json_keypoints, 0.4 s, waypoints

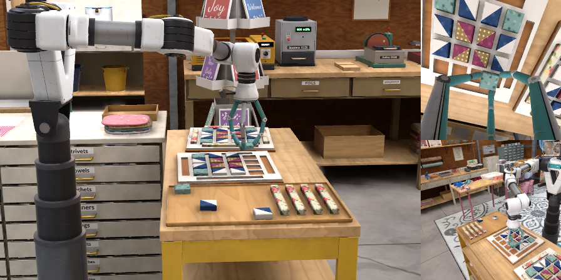R 584 188 68, -1 -1 -100, 11 99 -1, 49, tips 0 -31 199, 27 15 200, -27 16 199. Base. Camera 659 -1818 605, -9 96 -25, 100 9 -1
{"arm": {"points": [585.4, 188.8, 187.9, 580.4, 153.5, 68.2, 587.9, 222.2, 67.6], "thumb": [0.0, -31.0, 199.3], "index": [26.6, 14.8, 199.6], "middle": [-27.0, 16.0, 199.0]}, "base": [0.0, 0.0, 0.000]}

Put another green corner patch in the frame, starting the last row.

{"arm": {"points": [594.5, 210.4, 168.4, 591.4, 183.0, 48.6, 597.4, 236.7, 48.3], "thumb": [0.0, -27.2, 198.2], "index": [18.6, 11.8, 197.6], "middle": [-22.0, 13.0, 198.0]}}
